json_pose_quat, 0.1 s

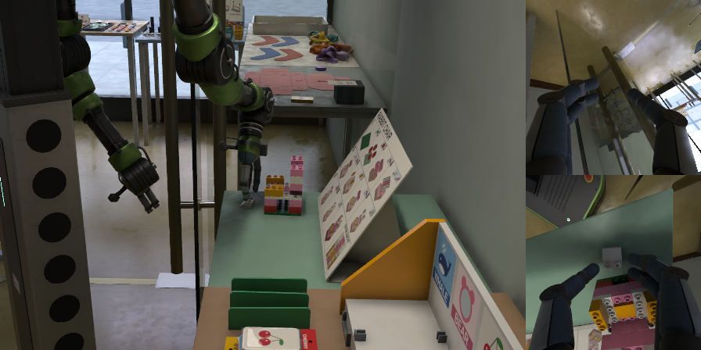R 420 3 807, 0 0 -100, 74 67 0, 39, tips 0 -29 146, 12 27 146, -12 28 146. L 242 270 724, 43 46 -78, -19 89 42, 41, tips 0 29 145, 12 -28 147, -12 -28 147. Base. Camera -406 -1196 1436, 54 75 -37, 81 -58 2
{"right": {"position": [0.420, 0.003, 0.807], "rotation": [0.000, -0.403, -0.915, -0.002], "gripper": 0.039, "thumb": [0.000, -0.029, 0.146], "index": [0.012, 0.027, 0.146], "middle": [-0.012, 0.028, 0.146]}, "left": {"position": [0.242, 0.270, 0.724], "rotation": [0.236, -0.041, 0.942, 0.233], "gripper": 0.041, "thumb": [0.000, 0.029, 0.145], "index": [0.012, -0.028, 0.147], "middle": [-0.012, -0.028, 0.147]}, "base": [0.000, 0.000, 0.000]}

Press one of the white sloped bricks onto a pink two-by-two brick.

{"right": {"position": [0.419, 0.003, 0.802], "rotation": [0.001, -0.413, -0.911, 0.000], "thumb": [0.000, -0.028, 0.145], "index": [0.012, 0.028, 0.146]}, "left": {"position": [0.243, 0.270, 0.724], "rotation": [0.236, -0.041, 0.942, 0.234], "thumb": [0.000, 0.029, 0.146], "index": [0.012, -0.029, 0.146], "middle": [-0.012, -0.029, 0.146]}}
